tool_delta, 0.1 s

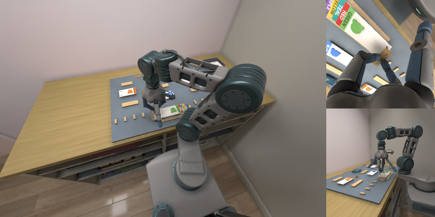R -44 491 377, 0 100 1, -97 0 -26, 7, tips 0 -12 157, 116 0 145, 0 14 158, -117 0 144. Base. Head -17 53. Camera 1545, 0 80 60, 100 0 0

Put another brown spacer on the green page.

R507500503500501497493t500503499i500500500m500495498r500500500 B500500500
